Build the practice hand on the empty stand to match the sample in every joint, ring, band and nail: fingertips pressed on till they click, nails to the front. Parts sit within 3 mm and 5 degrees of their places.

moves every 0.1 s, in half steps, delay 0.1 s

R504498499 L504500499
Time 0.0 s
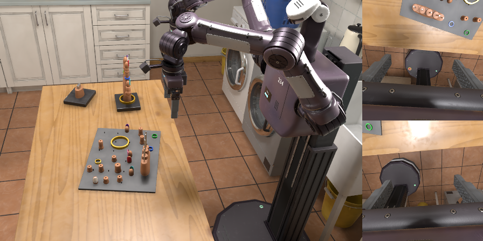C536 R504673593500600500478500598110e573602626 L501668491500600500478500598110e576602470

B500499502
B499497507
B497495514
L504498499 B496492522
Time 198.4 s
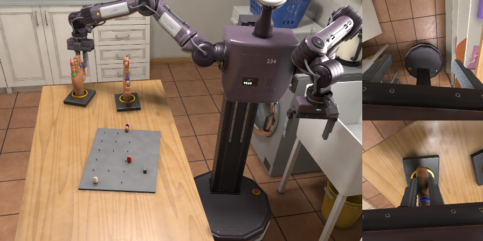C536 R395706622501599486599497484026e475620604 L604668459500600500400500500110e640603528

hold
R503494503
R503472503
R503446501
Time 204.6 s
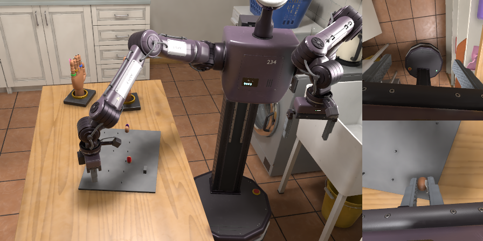C536 R436733471500600500530500405018e477631534 L604668459500600500400500500110e641602528

R451442579500526500500
R447448585502528499500
R447452586502532499500
R450452588503534501500
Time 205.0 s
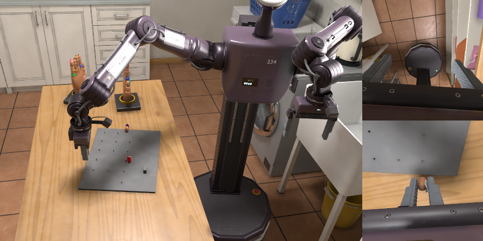C536 R426721487500600500511500401018e473625546 L604668459500600500400500500110e641602528

R454452588503536501500
R456452592503538501500
R458454593502542499500
R461454594502544499500
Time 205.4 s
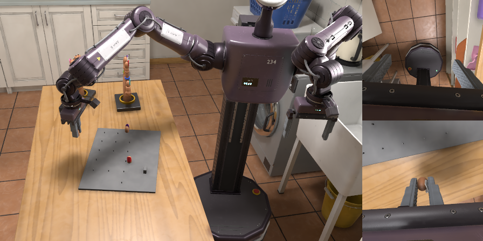C536 R415711506500600501483501401018e470621559 L604668459500600500400500500110e641602528

R462454596503546501500
R464454595503548501500
R466456596502548499500
R469458599500548500500e503490525
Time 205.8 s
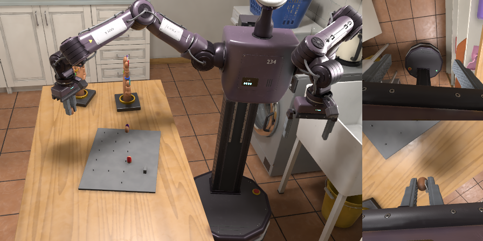C536 R406701527501600501450501414018e470619569 L604668459500600500400500500110e640602528

R472458601500550500500e509486522
R476458601502550499500e509486514
R479460602502548499500e506490510
R479462602503546501500e504496509
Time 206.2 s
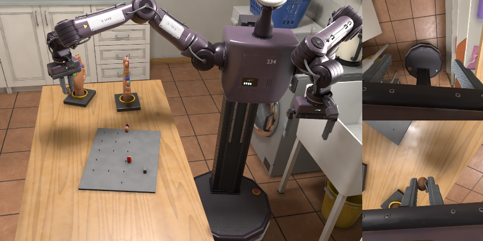C536 R399692549502600501421502439018e471616575 L604668459500600500400500500110e641602528

R482464603502544499500e504496505
R486464604502542499500
R489462605502538499500
R491464604500536500500
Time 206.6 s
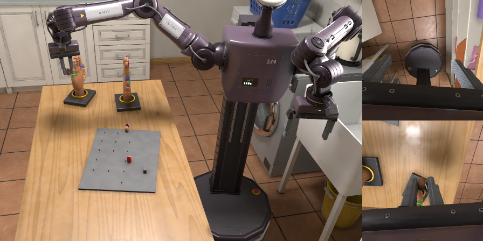C536 R395684571503600501405503469018e473614579 L604668459500600500400500500110e640602528

R493464605500534500500
R497466604500530500500
R500472601502528499500
R503482591502528499500
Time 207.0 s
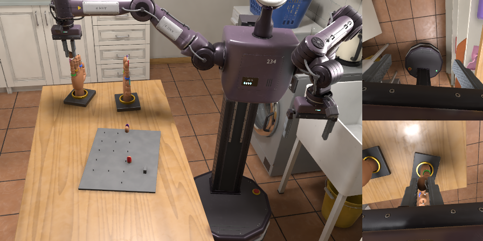C536 R393677594503600500400503494018e471617581 L604668459500600500400500500110e640603528

R502496568500526500500
R503510542500522500500
R503510520502514499500
hold
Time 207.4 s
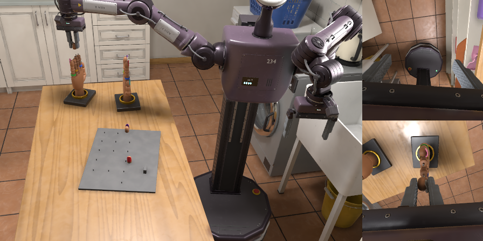C536 R393676609504600499401504514018e469621584 L604668459500600500400500500110e640603528

R504498500
hold
hold
hold
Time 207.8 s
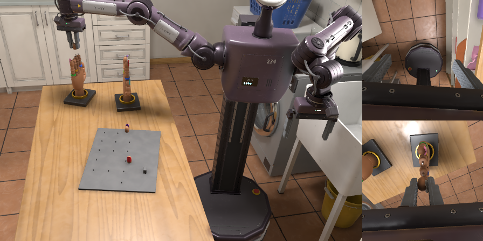C536 R393676609504600500401504516018e468621584 L604669459500600500400500500110e640603528

R503500503
hold
R503500503
hold
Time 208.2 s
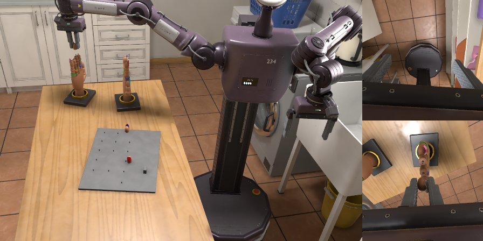C536 R393676610504600500401504516018e468621584 L604668459500600500400500500110e640603528

hold
R503512501499500503500
R503524501
R503524501
R503518501
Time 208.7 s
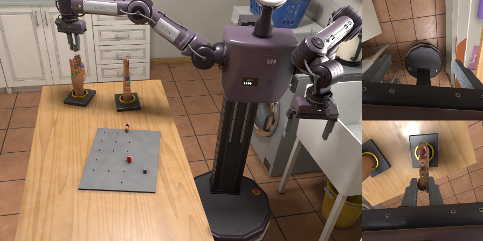C536 R393679610503600499401503516018e469621586 L604668459500600500400500500110e640603528

R503512501
R505508502
R505508502
R503508503
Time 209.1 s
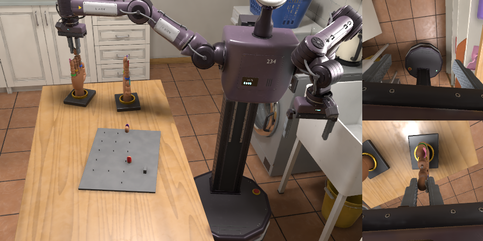C536 R393683610503600499401503516018e469622588 L604668459500600500400500500110e640603528

R503508501
hold
hold
hold
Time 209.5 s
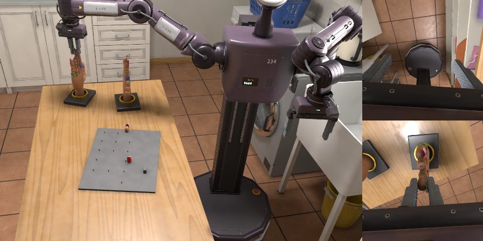C536 R393683610502600499401502516018e469622588 L604668459500600500400500500110e640603528

R503510503
R503516503
R503522501e501502508
R503524501
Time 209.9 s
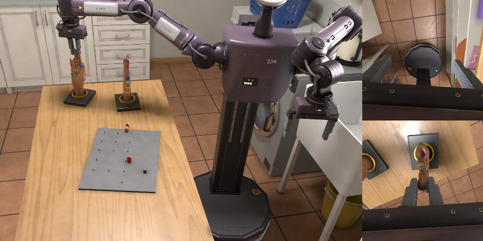C536 R393684610502600499401502516018e469622589 L604668459500600500400500500110e640603528

R501518502
hold
hold
R502510499
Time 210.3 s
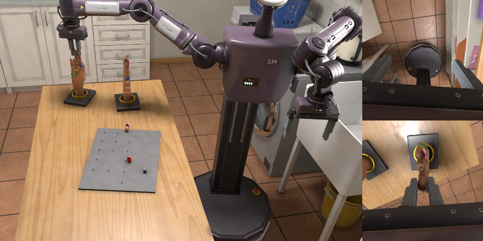C536 R393685610502600499401502516018e469622590 L604668459500600500400500500110e640603528

R502502499
R501498502
R503494503
hold
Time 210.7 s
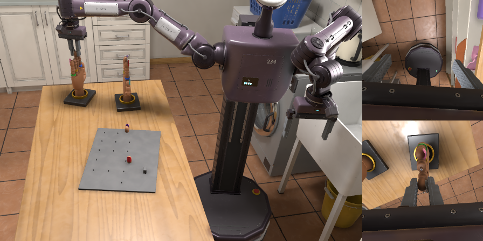C536 R393685610503600499401503516018e469622589 L603668459500600500400500500110e640603528

hold
hold
hold
R503494501
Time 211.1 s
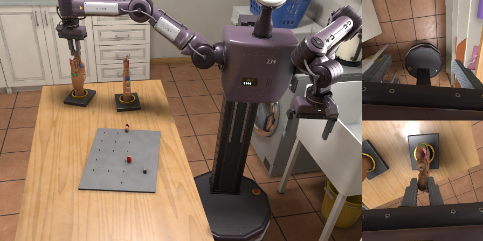C536 R393685610503600499401503516018e469621589 L604668459500600500400500500110e640603528

hold
R503498503
R503502503500500500510
hold
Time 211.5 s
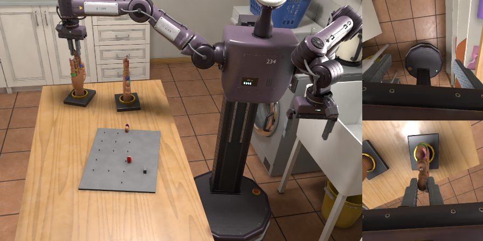C536 R393685610503600499401503516018e469621589 L604668459500600500400500500110e640603528

hold
hold
hold
hold
